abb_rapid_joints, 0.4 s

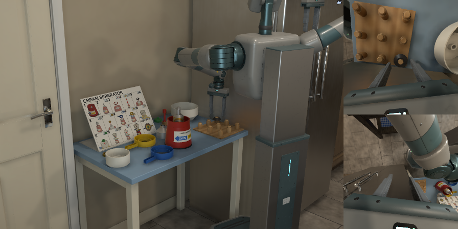R joints 51 135 3 131 154 -108 31, 132 -397 618, 0 0 -100, 0 100 0, 60. L joints 82 -4 -113 76 -93 67 -157, 565 -124 64, 1 1 -100, 86 50 1, 70. Torso joints 785. Base. Camera -1440 1388 883, 82 -48 -32, -51 -86 0
T_ROB_R: MoveAbsJ [51.0,134.7,2.6,131.1,154.4,-108.1,31.2], vmax, fine, tool0;
T_ROB_R: g_MoveTo 59.7;
T_ROB_L: MoveAbsJ [82.3,-4.4,-113.3,76.3,-93.1,66.5,-156.8], vmax, fine, tool0;
T_ROB_L: g_MoveTo 69.7;
Set_torso [785.3];
Set_base [0.0,0.0,0.0];

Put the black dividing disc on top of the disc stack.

T_ROB_L: MoveAbsJ [79.2,-5.2,-114.8,73.2,-94.9,64.6,-157.8], vmax, fine, tool0;
Set_base [0.0,-0.1,0.0];
